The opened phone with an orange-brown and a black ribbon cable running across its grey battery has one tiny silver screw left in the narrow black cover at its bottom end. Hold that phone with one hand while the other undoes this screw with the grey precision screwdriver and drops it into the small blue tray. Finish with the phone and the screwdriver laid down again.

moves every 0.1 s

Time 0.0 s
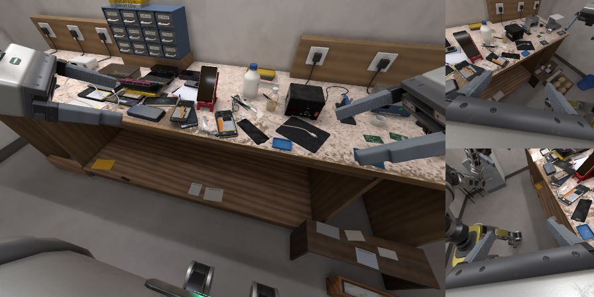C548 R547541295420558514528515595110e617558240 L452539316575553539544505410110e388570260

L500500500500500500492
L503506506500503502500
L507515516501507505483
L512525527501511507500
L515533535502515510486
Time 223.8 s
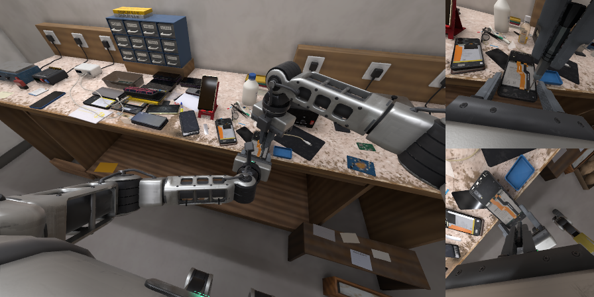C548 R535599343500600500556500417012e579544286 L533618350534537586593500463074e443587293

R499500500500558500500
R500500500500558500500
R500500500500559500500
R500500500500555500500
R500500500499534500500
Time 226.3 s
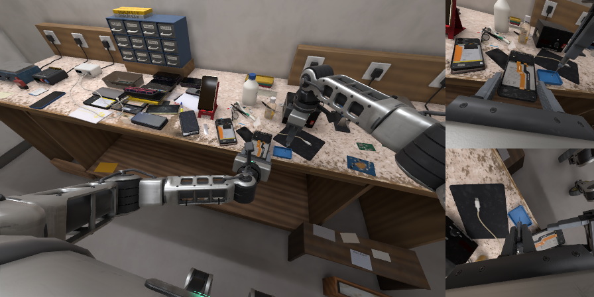C548 R561606355499600500445499417012e580546286 L533618350534537586593500463074e443587293

R499505500
R499503500
R498503500
R497503501
R496503501
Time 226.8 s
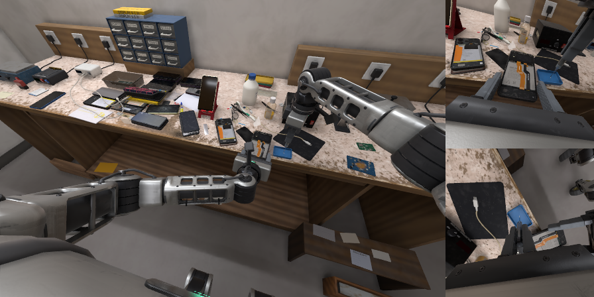C548 R560607356500600500444500417012e578546286 L533618350534537586593500463074e443587294

R496502500
R495501501
R495500501
R496499501
R498497501
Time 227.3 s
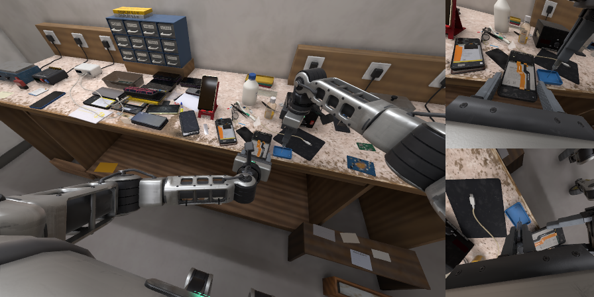C548 R558608356500600500445500417012e577546287 L533618350534537586593500463074e443587293

R498492500
R499488500
R500486500
R500487500
R500492500
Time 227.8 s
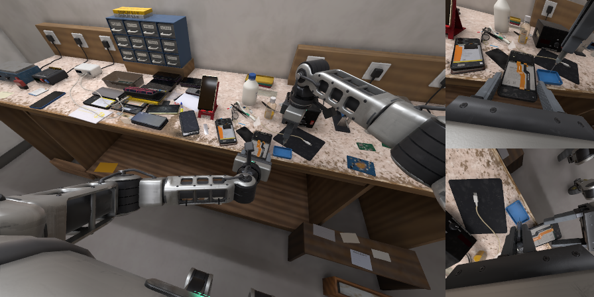C548 R557602356500600500445500417012e578544287 L533618350534537586593500463074e443587293

hold
hold
hold
hold
hold
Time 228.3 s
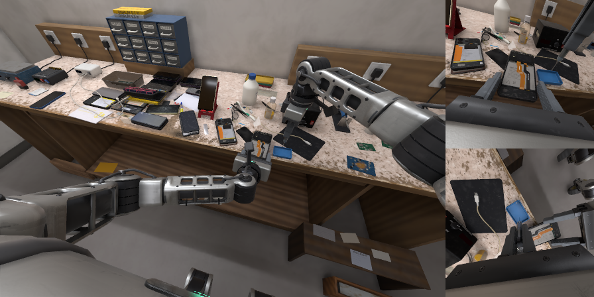C548 R557601356499600500445500417012e578543287 L533618350534537586593500463074e443587293

hold
hold
hold
hold
hold
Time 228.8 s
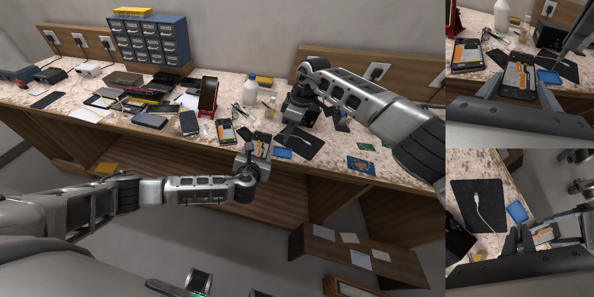C548 R557601356499600500445499417012e578543287 L533618350534537586593500463074e443587293

hold
hold
hold
hold
hold
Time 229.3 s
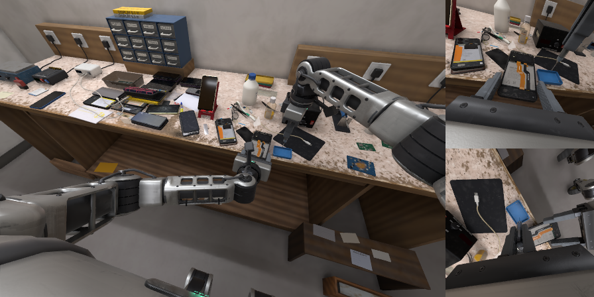C548 R557601356499600500445499417012e578543287 L533618350534537586593500463074e443587293

hold
hold
hold
hold
hold
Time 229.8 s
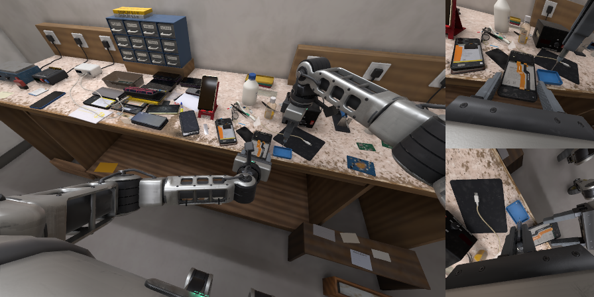C548 R557601356499600500445499417012e578543287 L533618350534537586593500463074e443587293

hold
hold
hold
hold
hold
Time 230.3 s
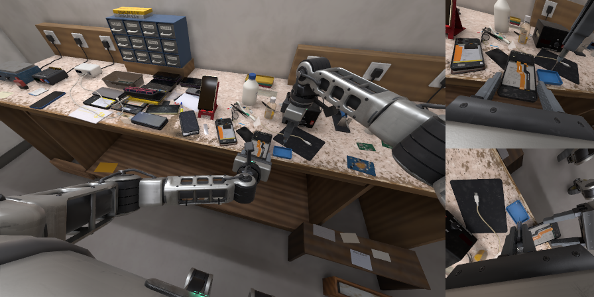C548 R557601356499600500445499417012e578543287 L533618350534537586593500463074e443587293

hold
hold
hold
hold
hold
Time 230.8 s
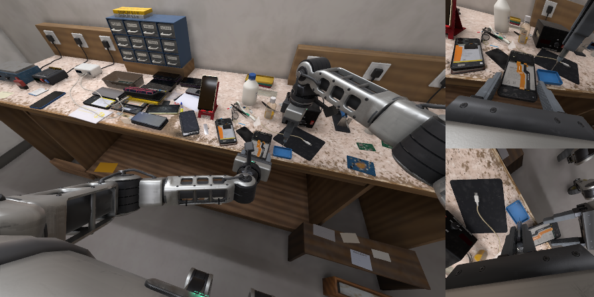C548 R557601356499600500445499417012e578543287 L533618350534537586593500463074e443587293

hold
hold
hold
hold
hold
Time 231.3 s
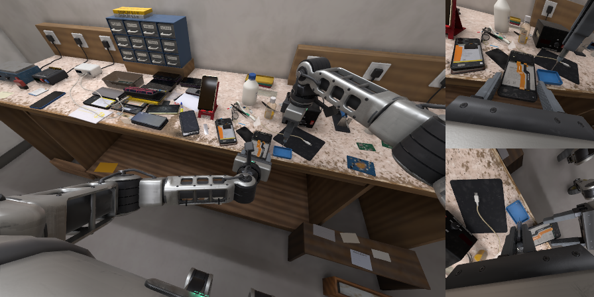C548 R557601356499600500445499417012e578543287 L533618350534537586593500463074e443587293

hold
hold
hold
hold
R497492500
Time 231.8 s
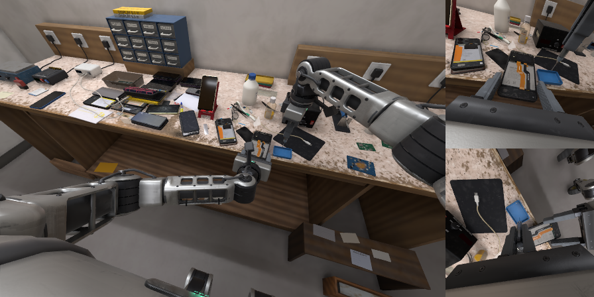C548 R557601356499600500445499417012e578543287 L533618350534537586593500463074e443587293

R493485500
R482485497500499500500
R471490493500498500500
R466495490500497500500
R468498486500497500500
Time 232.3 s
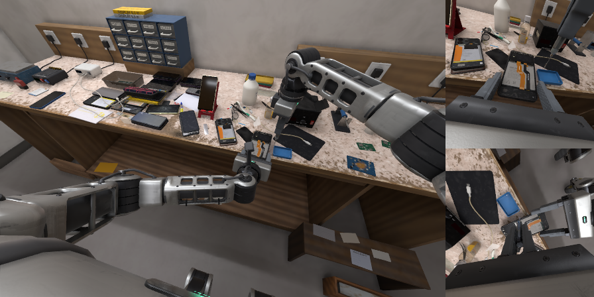C548 R546595354500600500447500415012e576542288 L533618350534537586593500463074e443587293

R476502479
R484504475
R490506475
R493507479
R496507489
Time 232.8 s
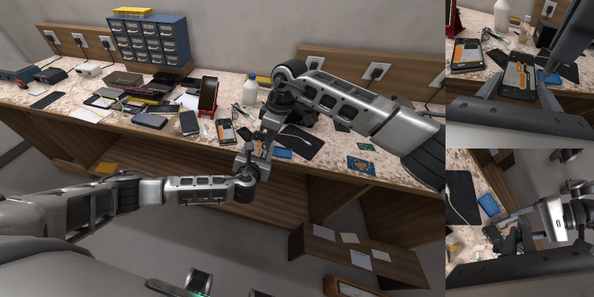C548 R537598342500600500448500415012e582546285 L533618350534537586593500463074e443587293

R499507497
R500504500
hold
hold
hold
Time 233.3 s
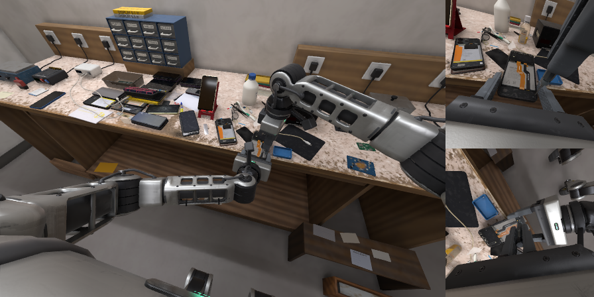C548 R537600341499600500448500415012e582547285 L533618350534537586593500463074e443587293

hold
hold
hold
hold
hold
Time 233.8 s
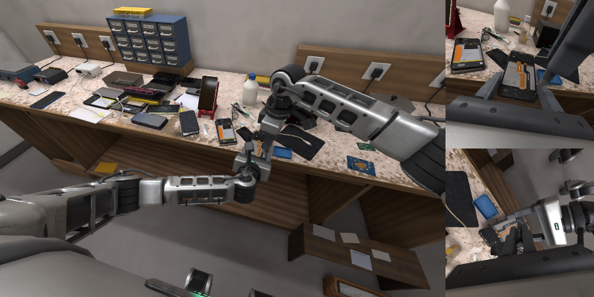C548 R537600341499600500448500415012e582547285 L533618350534537586593500463074e443587293

hold
hold
hold
hold
hold
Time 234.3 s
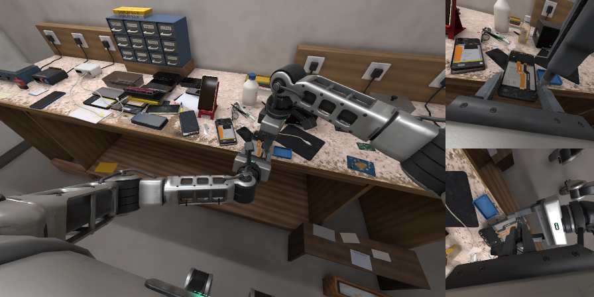C548 R537600341499600500448500415012e582547285 L533618350534537586593500463074e443587293

hold
hold
hold
R499502499
R499503499
